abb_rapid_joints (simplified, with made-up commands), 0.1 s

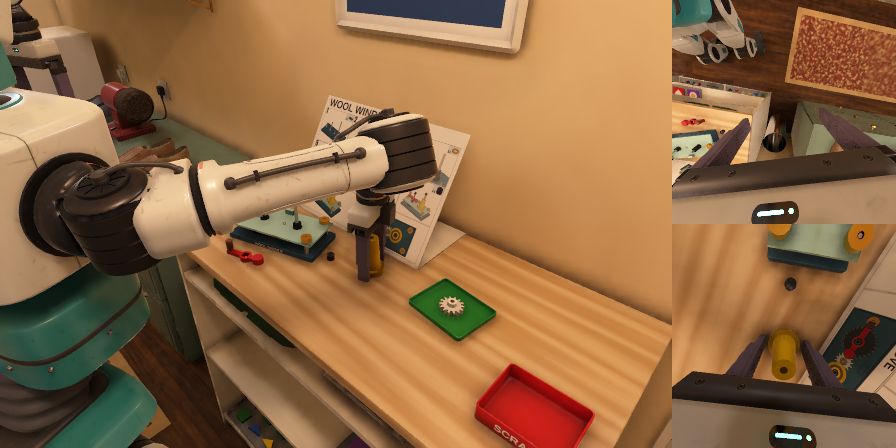R joints 99 48 -122 85 -81 65 -56, 509 -328 852, 0 0 -100, 100 -2 0, 67. L joints -12 118 30 110 121 -94 32, 363 369 1133, 0 0 -100, 0 100 0, 128. Torso joints 388. Base. Camera -193 -625 1454, 74 40 -54, 46 -89 -3
T_ROB_R: MoveAbsJ [98.7,47.9,-122.4,84.6,-81.0,65.1,-55.8], v10, fine, tool0;
T_ROB_R: g_MoveTo 67.1;
T_ROB_L: MoveAbsJ [-12.2,117.8,29.8,110.1,121.0,-94.3,31.7], v10, fine, tool0;
T_ROB_L: g_MoveTo 128.0;
Set_torso [388.0];
Set_base [0.0,0.0,0.0];

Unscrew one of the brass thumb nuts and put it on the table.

T_ROB_R: MoveAbsJ [99.5,48.2,-122.2,85.1,-80.8,66.0,-55.8], v40, fine, tool0;
T_ROB_L: MoveAbsJ [-12.1,117.8,29.8,110.2,121.0,-94.3,31.7], v10, fine, tool0;
